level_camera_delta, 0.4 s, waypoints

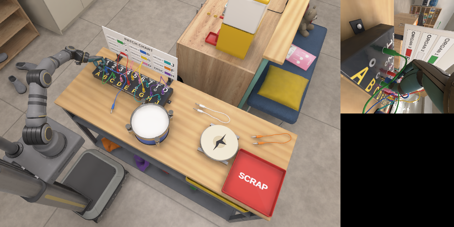R -409 1164 901, 58 58 -56, 69 0 72, 3, tips 14 28 105, 13 49 106, 5 38 53. Base. Camera 1259, 0 89 45, 100 0 0

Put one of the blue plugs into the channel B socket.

R499513502498500498497t501515495i503485495m500500500
